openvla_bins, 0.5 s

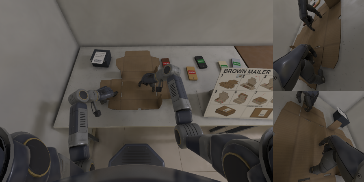R 66 -21 788, 0 50 86, -91 -35 21, 55, tips 14 -1 125, 15 95 125, 6 43 74, -10 40 66, -21 39 59. L -169 52 754, -4 35 94, -81 54 -24, 28, tips 16 -18 107, 16 -77 107, 6 -44 74, -10 -41 66, -21 -39 60. Base. Head 0 59. Camera 683, 0 -51 -86

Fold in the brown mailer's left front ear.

128 128 128 128 128 128 147 129 128 128 128 127 128 128 128 128 128 128 128 128 128 128 134 132 135 128 127 129 74 128 128 128 128 128 128 128 128 128 128 128 128 128 128 128 128 128 128 128 128
